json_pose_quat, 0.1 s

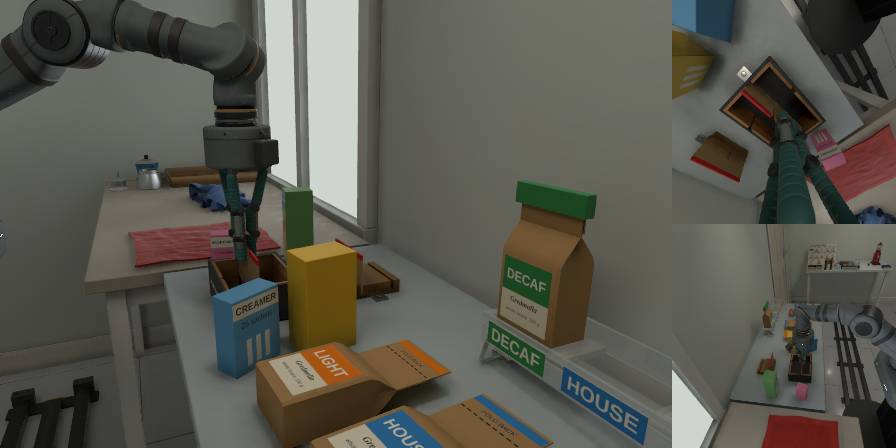R 514 -32 872, 0 0 -100, -100 0 0, 7. Base. Camera 365 -765 1113, 38 89 -26, 92 -39 0
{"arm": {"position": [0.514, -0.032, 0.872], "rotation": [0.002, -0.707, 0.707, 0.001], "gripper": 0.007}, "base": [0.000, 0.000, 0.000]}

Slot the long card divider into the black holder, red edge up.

{"arm": {"position": [0.514, -0.032, 0.853], "rotation": [0.003, -0.707, 0.707, 0.001], "gripper": 0.006}}
